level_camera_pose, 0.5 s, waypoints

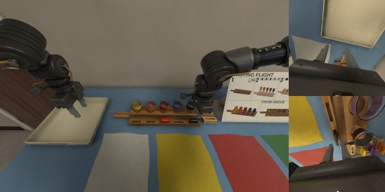R 287 424 314, 18 98 0, 1 0 100, 24. L -291 345 279, 1 100 0, 1 0 100, 51. Base. Head 0 43. Camera 1347, 0 68 73, 100 0 0
R572606328518598500501500600024 L427586320501600500501500600051 B500500500 E500500

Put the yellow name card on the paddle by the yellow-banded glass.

R586601344517599500501500600024 E499500
